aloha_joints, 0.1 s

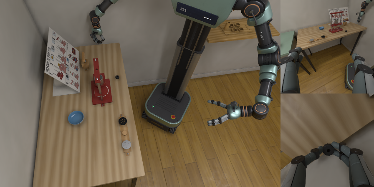R joints -28 58 51 84 -49 41, 160 -696 65, -1 0 -100, 8 -100 0, 20, tips 0 -17 145, 12 19 146, -12 20 146. L joints -6 43 82 111 -73 -13, 445 300 255, 29 -86 -41, -96 -27 -11, 126, tips 0 75 145, 12 -74 147, -12 -74 147. Torso joints 927. Base. Camera 1066 151 1152, -49 -23 -84, -49 87 5
[-0.110, 0.742, 1.437, 1.942, -1.274, -0.224, 1.00, 0.000, 0.075, 0.145, 0.012, -0.074, 0.147, -0.012, -0.074, 0.147, -0.495, 1.009, 0.898, 1.467, -0.848, 0.711, 0.16, 0.000, -0.017, 0.145, 0.012, 0.019, 0.146, -0.012, 0.020, 0.146, 0.927, 0.000, 0.000, 0.000]

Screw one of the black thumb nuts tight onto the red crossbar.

[-0.108, 0.741, 1.436, 1.941, -1.275, -0.224, 1.00, 0.000, 0.075, 0.145, 0.012, -0.074, 0.147, -0.012, -0.074, 0.147, -0.525, 1.044, 0.967, 1.449, -0.855, 0.664, 0.04, 0.000, 0.003, 0.136, 0.012, 0.003, 0.141, -0.012, 0.005, 0.141, 0.927, 0.000, 0.000, 0.000]
